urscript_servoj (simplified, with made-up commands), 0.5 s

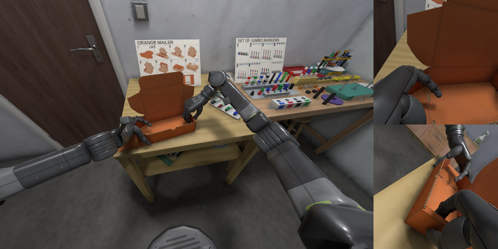R joints 76 27 -47 61 97 -92 -73, 593 -146 835, 3 11 -99, -18 98 10, 3, tips 17 36 123, 21 54 124, 9 54 123, -11 44 56, -22 42 51. L joints 78 46 -83 114 22 -47 119, 568 54 839, 25 -69 -68, -96 -26 -9, 94, tips -15 14 114, 21 -65 126, 3 -126 122, -15 -129 111, -36 -119 90. Torso joints 183. Base. Head -12 36. Camera 161 -19 1266, 68 -17 -72, -21 -98 3
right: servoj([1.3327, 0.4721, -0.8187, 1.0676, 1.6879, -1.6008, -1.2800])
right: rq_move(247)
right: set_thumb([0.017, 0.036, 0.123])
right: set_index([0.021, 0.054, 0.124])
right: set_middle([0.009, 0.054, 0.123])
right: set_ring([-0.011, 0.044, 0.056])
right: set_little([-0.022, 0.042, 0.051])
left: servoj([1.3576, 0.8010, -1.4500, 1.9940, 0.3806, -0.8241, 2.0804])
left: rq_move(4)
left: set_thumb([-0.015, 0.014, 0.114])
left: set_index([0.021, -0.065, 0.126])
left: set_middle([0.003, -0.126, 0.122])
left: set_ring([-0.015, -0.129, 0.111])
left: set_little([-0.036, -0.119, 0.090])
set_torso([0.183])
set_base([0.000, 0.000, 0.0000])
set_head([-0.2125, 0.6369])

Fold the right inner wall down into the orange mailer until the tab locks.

right: servoj([1.3267, 0.4489, -0.8167, 0.9749, 1.7140, -1.6336, -1.3100])
right: rq_move(255)
right: set_thumb([0.018, 0.061, 0.112])
right: set_index([0.021, 0.046, 0.120])
right: set_middle([0.006, 0.046, 0.119])
right: set_little([-0.021, 0.041, 0.051])
left: servoj([1.3543, 0.7991, -1.4520, 1.9906, 0.3807, -0.8194, 2.0801])
left: rq_move(50)
left: set_thumb([-0.018, 0.013, 0.113])
left: set_middle([0.004, -0.117, 0.124])
left: set_ring([-0.015, -0.129, 0.112])
set_base([0.000, 0.000, 0.0009])
set_head([-0.2113, 0.6372])
